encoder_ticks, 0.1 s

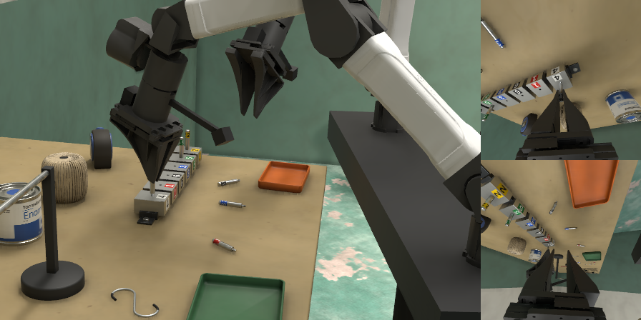R joints 30 -4 122 26 74 -20, 356 -96 141, 36 51 -78, -82 58 0, 24. L joints 29 50 58 52 90 0, 512 49 67, 30 -16 -94, 48 88 1, 7. Camera 419 1121 461, -4 -95 -32, -100 2 4
2384,2008,3432,2339,2895,1817,24,2380,2618,2704,2641,3077,2052,7

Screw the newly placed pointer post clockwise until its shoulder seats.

2384,2008,3432,2339,2895,1817,24,2376,2623,2693,2660,3004,1779,0
